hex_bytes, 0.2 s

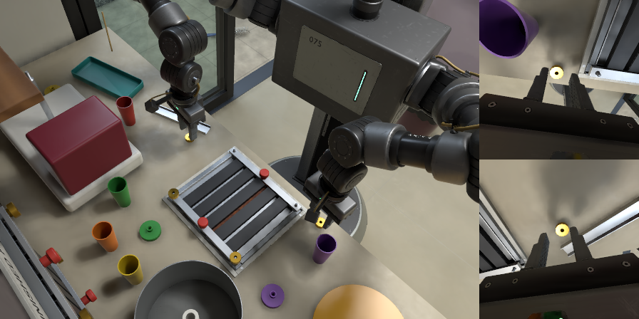R -114 835 682, 0 100 0, -62 0 78, 36. L 218 838 428, 0 100 0, -63 0 78, 36. Base. Camera 886, 3 82 58, 100 -3 0

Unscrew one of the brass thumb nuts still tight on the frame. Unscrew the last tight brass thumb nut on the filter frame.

8E970C7328057E9C14AB796B84A725801808AEDAC6800800800
